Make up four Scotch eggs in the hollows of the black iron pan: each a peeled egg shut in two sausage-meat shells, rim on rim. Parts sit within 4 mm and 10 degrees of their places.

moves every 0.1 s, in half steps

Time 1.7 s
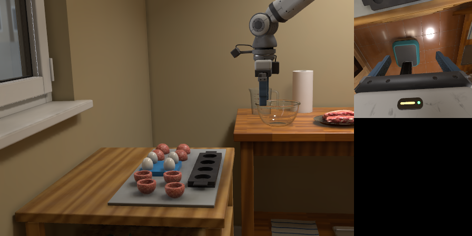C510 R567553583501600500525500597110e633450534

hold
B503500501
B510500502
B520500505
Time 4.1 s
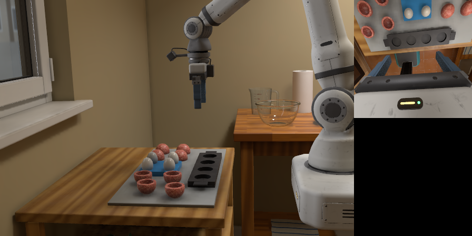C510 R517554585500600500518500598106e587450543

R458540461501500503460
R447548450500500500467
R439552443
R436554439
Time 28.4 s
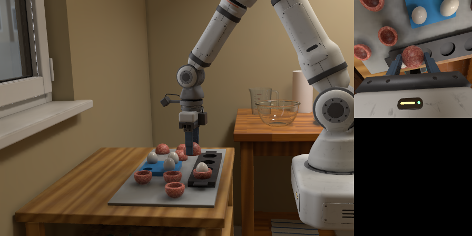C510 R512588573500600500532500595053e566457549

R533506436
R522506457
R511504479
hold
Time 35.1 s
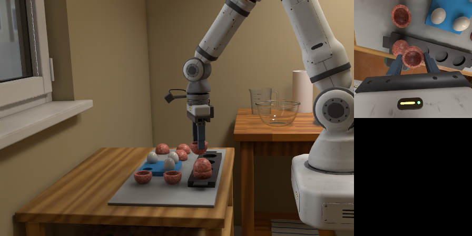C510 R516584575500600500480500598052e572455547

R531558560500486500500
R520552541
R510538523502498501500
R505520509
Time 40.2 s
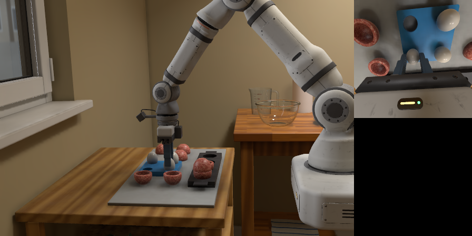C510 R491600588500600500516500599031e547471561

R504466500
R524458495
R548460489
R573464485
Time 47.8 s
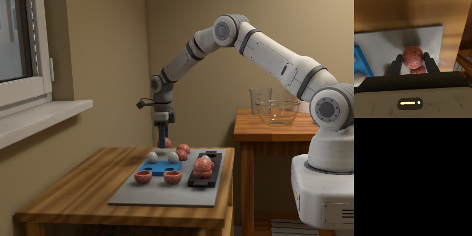C510 R487599649500600500516500599052e545494592

R545466406500494500500
R548474403500492500500
R549480401499492497500
R549482401499492497500
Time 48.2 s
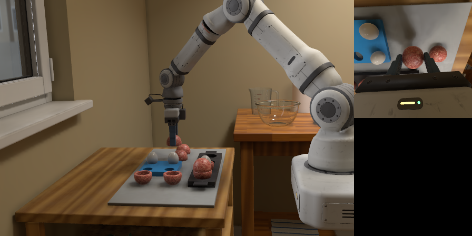C510 R497593629500600501511499599052e552477579

R549482401498494499500
R550484399500494500500
R550486399500492500500
R548488399498492499500
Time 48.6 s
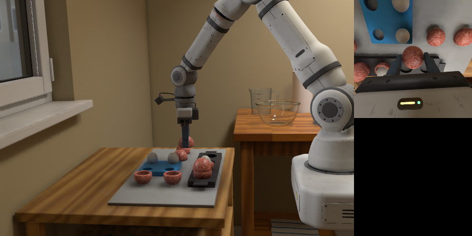C510 R507590608500600501506499600052e560466567

R547490401498494499500
R548494405498494499500
R542496413498494499500
R532498433
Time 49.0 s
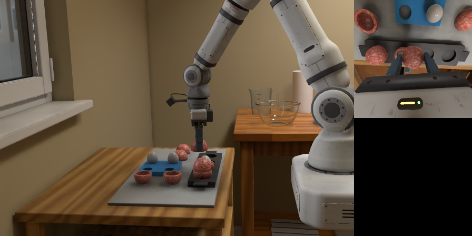C510 R517589588500600501501499600052e568458556

R523502455
R511502479
hold
hold
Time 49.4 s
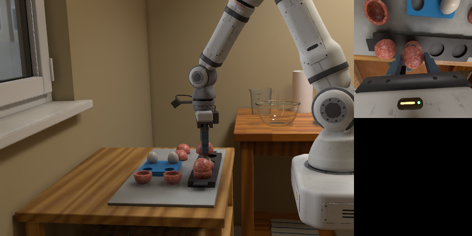C510 R520589582500600500501500600052e570457553

R500500500
R500502500
R500514500
R500528500
R500534500
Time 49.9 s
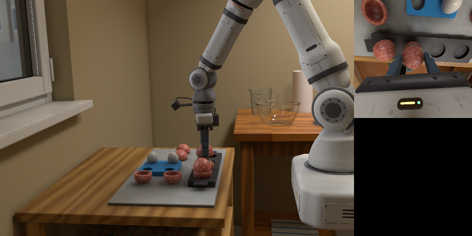C510 R520592582500600500501500600052e568458554

R498530499
R500522500
R500514500
R500508500
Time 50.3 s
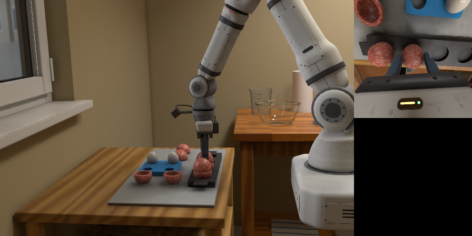C510 R520597582500600500501500600052e564460556

R500504500500500500511
hold
hold
hold
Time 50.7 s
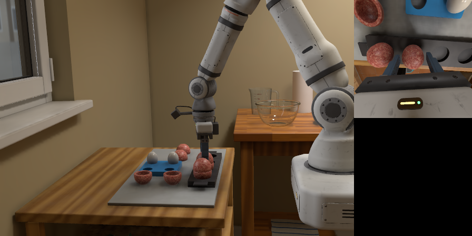C510 R520598582500600500501500600063e563460557

hold
hold
R500480500
R501460498502500501505
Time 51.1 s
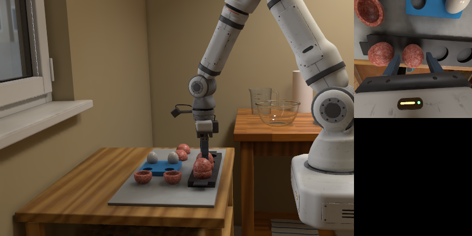C510 R520595582500600500501500600063e564460556

R497448497
R490452492500500500500
R467466476498504499500
R444482458498510499500
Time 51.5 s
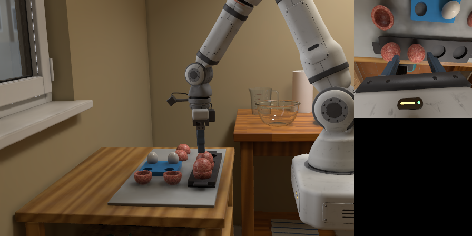C510 R515586579500600500503500600068e570456551

R428500444500514500500
R421512440500516500500
R426522444500514500500
R434528451499512502500
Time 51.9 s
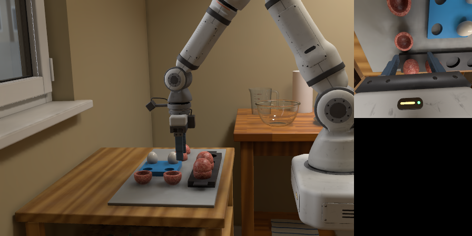C510 R500589567501600501513499599068e560460548

R454530466499508502500
R472526478
R489516491
hold
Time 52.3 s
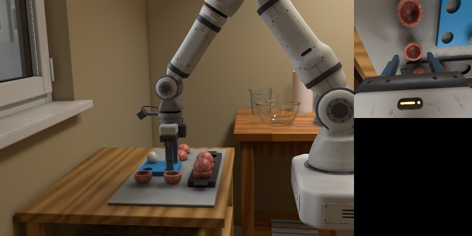C510 R495594563500600501516499599068e553464546

hold
hold
R500518500500502500500
R500536500
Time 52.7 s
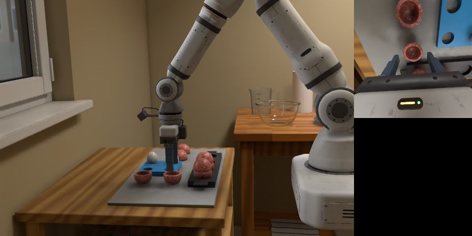C510 R495596563500600500517500599068e552464547

R500542500
R500534500
R500522500
R500512500
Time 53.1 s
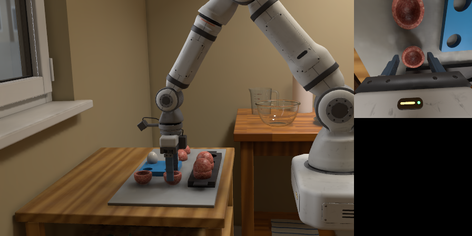C510 R494603563500600500517500599068e547468548

hold
hold
R502498501500500500482
hold
R500500500
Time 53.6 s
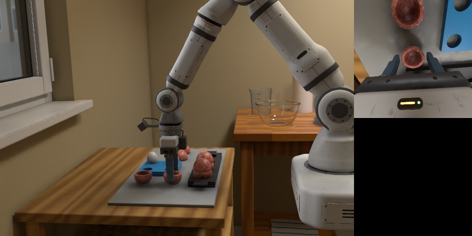C510 R495603563500600500517500599061e547468548

hold
hold
hold
hold
hold
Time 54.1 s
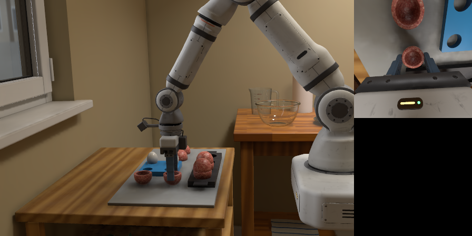C510 R495603563500600500517499599051e547468548

R501478503
R504452506
R515426517
R528414533
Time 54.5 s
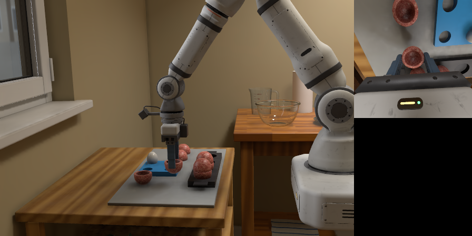C510 R496592565500600500517500599051e553464547

R541420553
R554436570
R562462582
R564486587
